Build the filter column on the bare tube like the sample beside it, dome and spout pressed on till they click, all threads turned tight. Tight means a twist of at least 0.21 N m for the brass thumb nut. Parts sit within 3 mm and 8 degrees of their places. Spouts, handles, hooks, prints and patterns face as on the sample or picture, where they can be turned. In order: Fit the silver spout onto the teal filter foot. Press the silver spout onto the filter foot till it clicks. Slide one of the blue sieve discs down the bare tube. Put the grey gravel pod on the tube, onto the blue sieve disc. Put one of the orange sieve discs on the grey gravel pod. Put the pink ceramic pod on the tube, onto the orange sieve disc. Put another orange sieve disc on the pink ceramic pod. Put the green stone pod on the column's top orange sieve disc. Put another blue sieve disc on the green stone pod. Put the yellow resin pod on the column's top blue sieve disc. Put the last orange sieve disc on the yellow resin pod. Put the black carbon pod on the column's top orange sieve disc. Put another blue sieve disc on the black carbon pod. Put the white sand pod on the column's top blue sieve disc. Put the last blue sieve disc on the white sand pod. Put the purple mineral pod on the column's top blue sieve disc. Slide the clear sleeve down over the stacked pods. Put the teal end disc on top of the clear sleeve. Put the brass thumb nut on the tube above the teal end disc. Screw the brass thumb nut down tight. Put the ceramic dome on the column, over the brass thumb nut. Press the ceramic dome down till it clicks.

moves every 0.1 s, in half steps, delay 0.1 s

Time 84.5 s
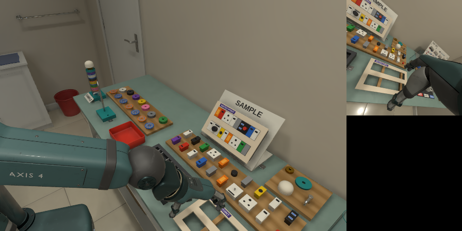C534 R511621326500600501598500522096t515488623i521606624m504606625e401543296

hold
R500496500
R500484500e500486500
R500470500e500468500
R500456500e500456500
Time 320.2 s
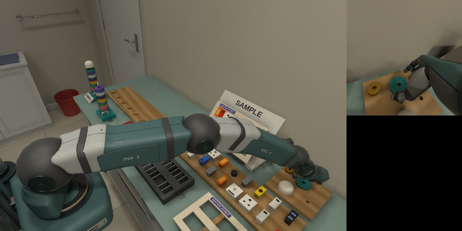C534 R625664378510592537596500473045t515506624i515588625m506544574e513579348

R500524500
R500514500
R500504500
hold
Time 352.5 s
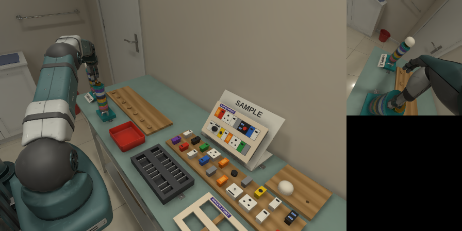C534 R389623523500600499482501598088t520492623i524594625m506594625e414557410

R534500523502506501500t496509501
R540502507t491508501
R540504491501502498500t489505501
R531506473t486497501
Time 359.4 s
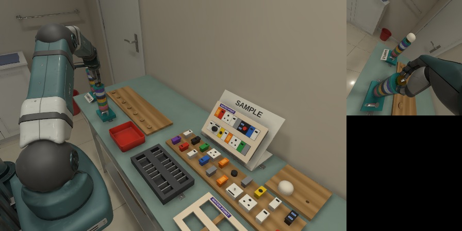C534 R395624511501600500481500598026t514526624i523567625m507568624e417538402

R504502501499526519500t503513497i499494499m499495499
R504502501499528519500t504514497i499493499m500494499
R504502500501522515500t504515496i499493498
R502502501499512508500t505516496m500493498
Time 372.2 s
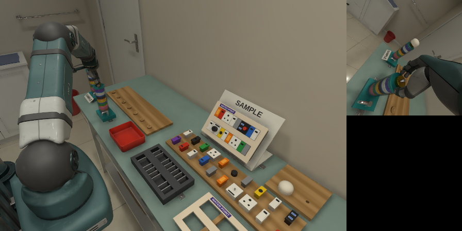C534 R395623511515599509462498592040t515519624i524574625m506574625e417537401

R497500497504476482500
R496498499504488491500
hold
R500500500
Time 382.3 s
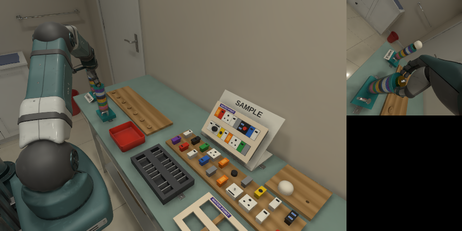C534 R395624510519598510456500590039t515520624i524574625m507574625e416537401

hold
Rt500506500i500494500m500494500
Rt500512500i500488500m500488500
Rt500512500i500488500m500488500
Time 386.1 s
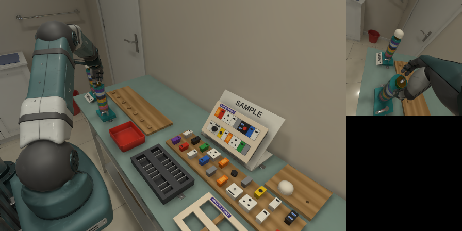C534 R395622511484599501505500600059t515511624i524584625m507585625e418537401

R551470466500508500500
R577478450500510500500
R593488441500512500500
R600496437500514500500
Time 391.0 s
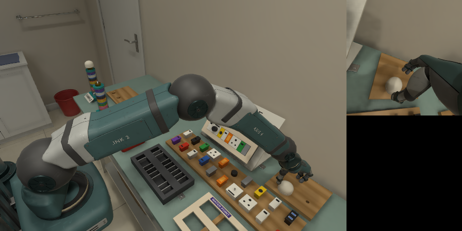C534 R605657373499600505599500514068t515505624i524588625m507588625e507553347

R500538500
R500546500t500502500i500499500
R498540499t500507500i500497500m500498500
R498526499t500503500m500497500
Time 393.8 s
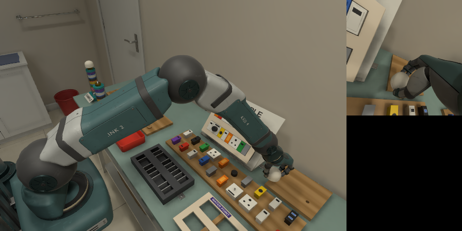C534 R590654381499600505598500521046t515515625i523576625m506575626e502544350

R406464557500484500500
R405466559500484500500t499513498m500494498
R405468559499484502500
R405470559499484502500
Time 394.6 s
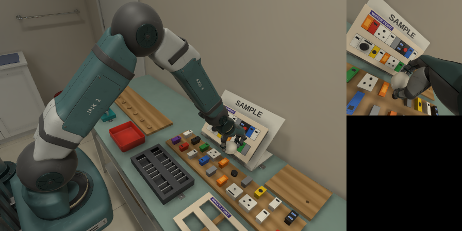C534 R552641404498600505590500543046t514515624i523576625m506576625e481522358

R404474562500480500500
R404476562500480500500
R404476562500478500500
R404476562499478502500
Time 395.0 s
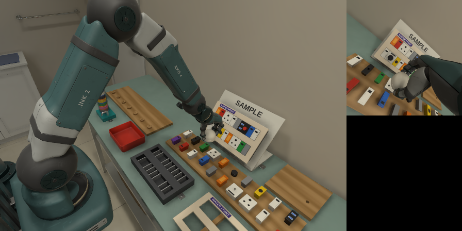C534 R530635418498600504582499558046t514515624i523576625m506576625e468514362

R403478564499478502500
R403478564500476500500
R403478564500476500500
R403478564500476500500
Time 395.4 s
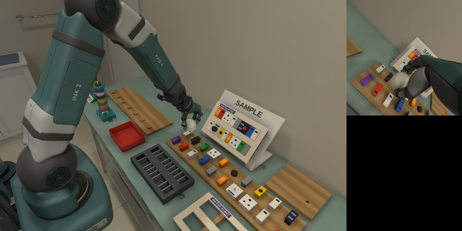C534 R514631429497600504572500569046t514515624i523576625m506576625e461511363

R403478566499476502500
R403480566499476502500
R403478566502476501500
R403480564502476501500
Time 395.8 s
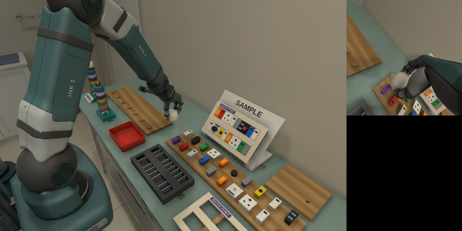C534 R494627442496600503559500581046t514515624i523576625m506576625e452509365

R403480564500476500500
R403480566500476500500
R401480565500476500500
R403480564500478500500
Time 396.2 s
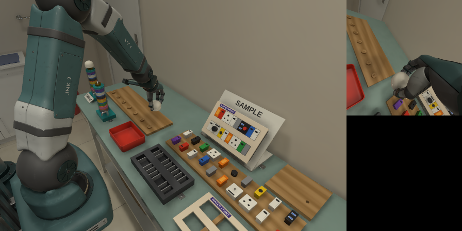C534 R476623455496600502544500590046t514515624i523576625m506576625e445508368

R403482564500478500500t502513498
R403482564500478500500
R401482565502480501500
R402482564502480501500
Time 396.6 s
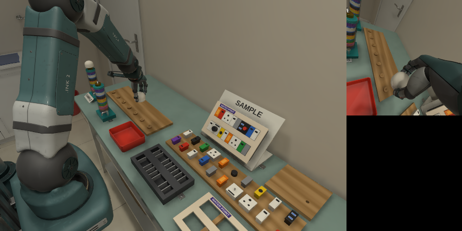C534 R456619468495600501528500596046t515515624i523577625m506576625e440510372

R403484564500480500500
R405484565500482500500
R406484563502482501500
R404484562502482501500
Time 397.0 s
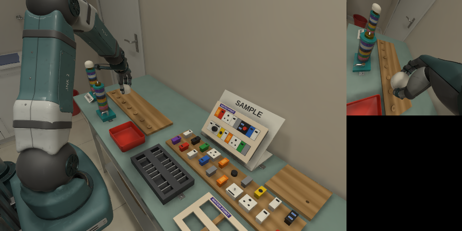C534 R437616482495600500515500599046t515516624i523577625m506576625e434513379

R403486564500484500500t499512498
R403486564500484500500
R403488564502484501500
R404488562502486501500
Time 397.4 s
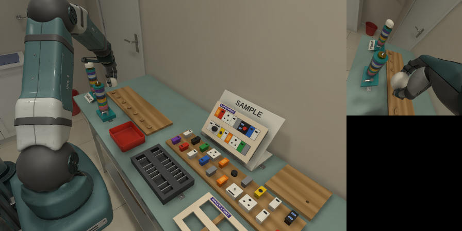C534 R418613495495600499502501600046t514515624i523577625m506576625e428519387

R407492561502486501500
R412496559502488501500
R429504546502490501500
R453506529502494501500
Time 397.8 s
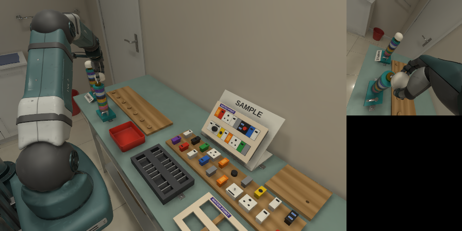C534 R400612508495600499493500600046t514515624i523576625m506576625e421529396

R476504512
hold
R498500499
R500500500500500500500
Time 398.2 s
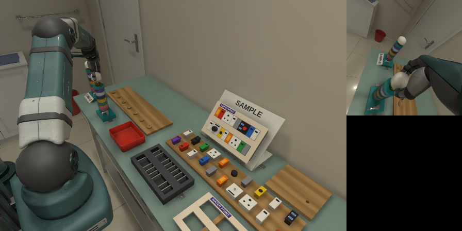C534 R395613511495600500491500600046t514515624i523576625m506576625e418534399

hold
hold
R502504501
R502510501
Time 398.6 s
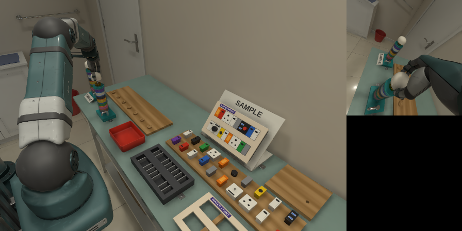C534 R395613511495600499491500600046t514515624i523576625m506576625e418534399

R502516501
R500516500
R501514498
R501512498
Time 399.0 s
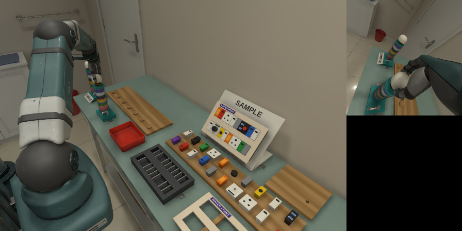C534 R395616511495600499491500600046t514515624i523576625m506576625e418535400

R500508500
R500504500
hold
Rt501513498
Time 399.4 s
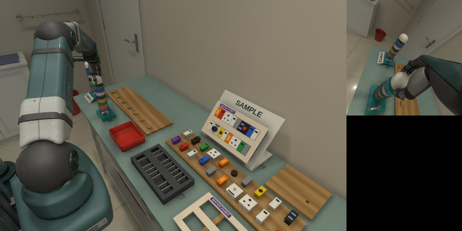C534 R395618511495600499491500600046t514515624i523576625m506576625e418536401

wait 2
Rt501506500i500497500m500496500
R500500500t499500500i500499500m500499500
Rt500498500i500502500m500502500
Rt500496500i500504500m500504500
Ri500505500m500505500
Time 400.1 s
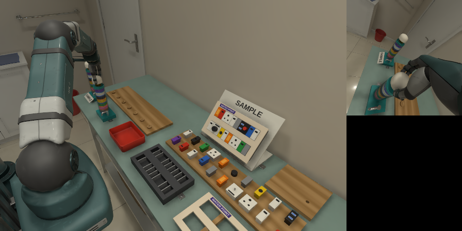C534 R395618511495600500491500600049t514513624i524578625m506577626e418536401

hold
Rm500503500
Rt501500500
R501494498
R500486500
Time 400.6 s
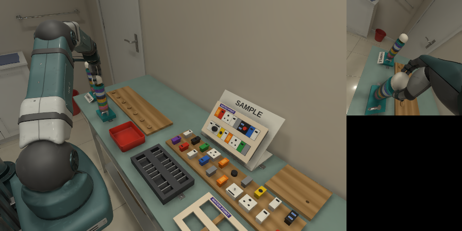C534 R395618511495600500491500600056t514511624i524582625m506582626e418536401

R500476500t500513500i500488500m500487500
R500466500
R500466500t500512500i500488500m500487499
R501474498t501507499i500497499m500496498
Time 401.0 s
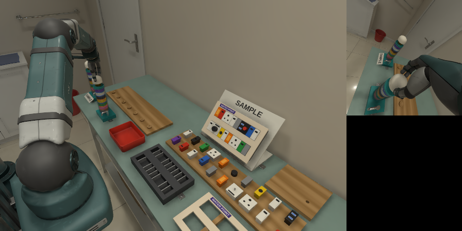C534 R395613511495600500491500600036t515520625i524572626m506572626e418534399

R501486498t501508498i500495499m500495498
Rt501508498i500495499m500495499
R500500500t500501501i500497501m500497501
Rt499499502i500498501m500498502
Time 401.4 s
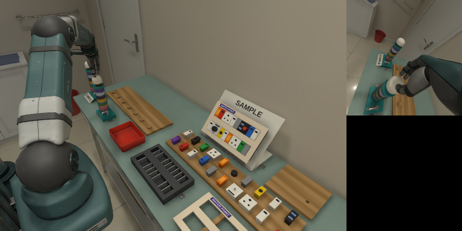C534 R395610511495600500491500600020t516530623i524565625m506565624e418533399

Rt499500501i500497500m500497501
Rt500504500i500496500
Rt501513496i499493498m500494497
Rt502525491i498488496m500489495
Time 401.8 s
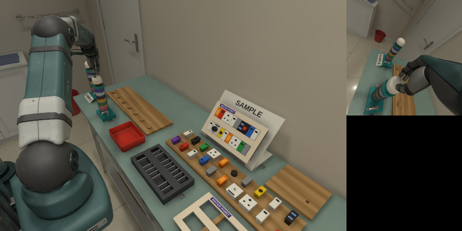C534 R395610511495600500491500600016t515530624i524562625m506562625e418533399

Rt500503499i500498499m500498499
Rt501506498i500497499m500496499
R500504500t499488504i501506502m500506503
R500512500t499490504i501505502
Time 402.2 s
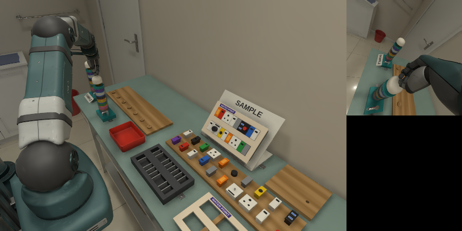C534 R395610511495600500491500600000t516542621i523556623m506556623e418533399

R500522500
R501528498
R501540498t500495501m501503501
R500546500m501504502
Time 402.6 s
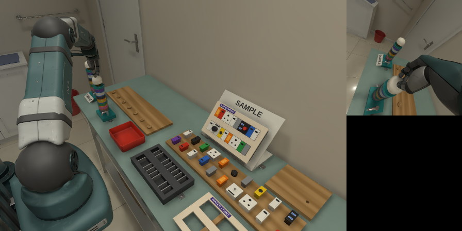C534 R395611511495600500491499600009t515535624i524561625m506559624e418534399

R500548500t499495501
Rt499494502m500504503
Rt500499501i500498500m500502502
Rt500507499i499495499m500498500
R499544502t501510497i499494498m500497499
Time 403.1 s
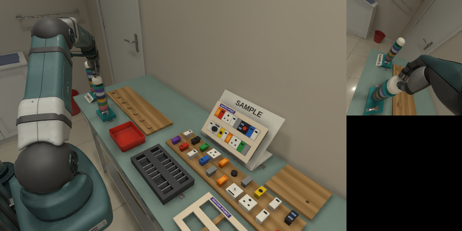C534 R395611511495600501491498600010t516535623i524561625m506559624e418534399

R499530502t500506499i499498499m500499500
R499512502t500496500i500505500m500504501
R499494502t499484502i501515501m500514502
R500474500t499488502i501509501m500508502
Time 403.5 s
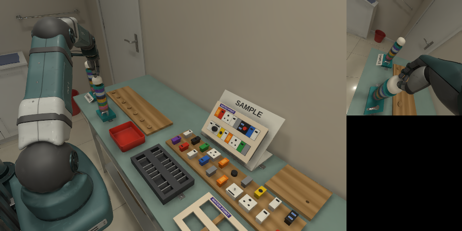C534 R395611511495600500491500600008t516536623i523559624m506560624e418534399

R502440488t499479501i500516500m500518501
R507420470t500483500i500515500m500515500
R512418445
R515432426t500494500
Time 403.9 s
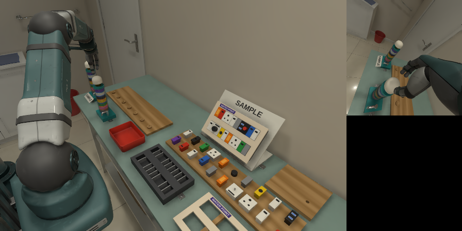C534 R396599507495600500491500600053t515513624i524581625m507581625e419525392

R514454428
R510474446
R506490472
hold
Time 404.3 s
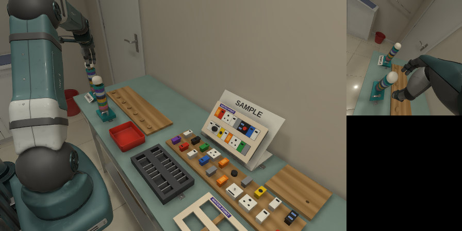C534 R399591494495600500491499600060t515509625i524584625m507584625e421515381

hold
hold
hold
hold
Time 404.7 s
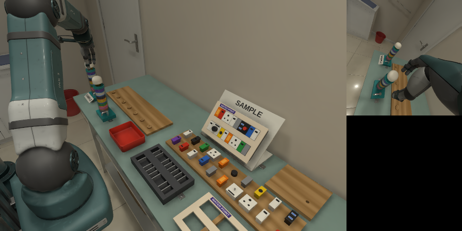C534 R399591494495600500491500600060t515509625i524584625m507584625e421515381

hold
hold
hold
hold
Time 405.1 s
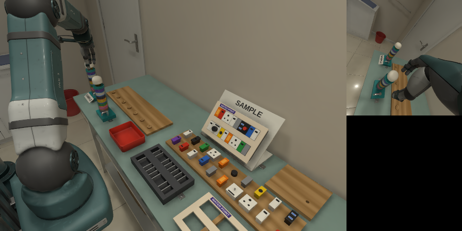C534 R399591494495600500491500600060t515509625i524584625m507584625e421515381

done
